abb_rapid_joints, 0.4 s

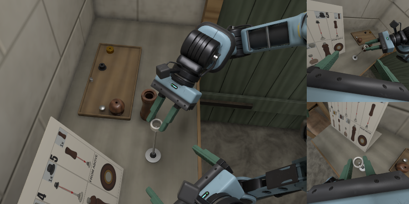R joints 55 32 -38 127 -129 82 7, 458 -80 198, 39 54 -75, 81 -59 0, 31. L joints 47 27 -22 141 -127 86 24, 413 81 280, 47 -68 -56, -68 -68 25, 110. Torso joints 450. Base. Camera 462 279 766, 2 -60 -80, -99 -9 5
T_ROB_R: MoveAbsJ [54.7,32.1,-37.6,126.8,-129.4,82.4,6.8], vmax, fine, tool0;
T_ROB_R: g_MoveTo 31.0;
T_ROB_L: MoveAbsJ [46.8,27.4,-21.8,141.3,-127.1,85.9,23.5], vmax, fine, tool0;
T_ROB_L: g_MoveTo 110.0;
Set_torso [450.5];
Set_base [0.0,0.0,0.0];

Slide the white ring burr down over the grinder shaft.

T_ROB_R: MoveAbsJ [52.1,32.7,-38.4,125.8,-131.2,79.4,5.2], vmax, fine, tool0;
T_ROB_R: g_MoveTo 23.1;
